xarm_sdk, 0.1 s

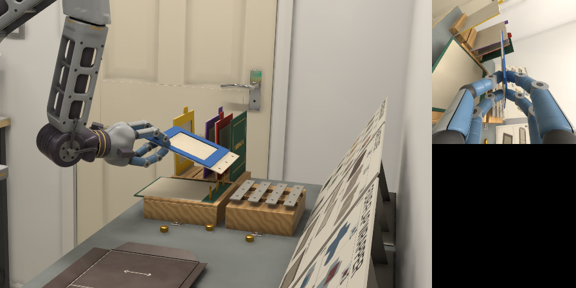R 492 -429 989, 84 -53 -11, -6 -30 95, 0, tips 18 -6 146, 18 9 146, -18 8 146, -18 -6 146. Camera -889 -939 1304, 94 26 -21, 27 -96 4
arm.set_servo_cartesian([492.3, -428.9, 989.0, 96.6, -16.4, 55.9])
arm.set_gripper_position(0)
arm.move_thumb(18.5, -5.9, 145.5)
arm.move_index(18.4, 8.5, 146.3)
arm.move_middle(-18.4, 8.3, 145.7)
arm.move_ring(-18.4, -6.2, 145.8)

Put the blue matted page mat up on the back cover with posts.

arm.set_servo_cartesian([485.9, -411.8, 964.1, 91.3, -9.3, 56.5])
arm.move_thumb(18.5, 22.7, 126.7)
arm.move_index(18.4, -34.0, 114.0)
arm.move_middle(-18.4, -31.7, 115.8)
arm.move_ring(-18.4, 33.4, 115.2)
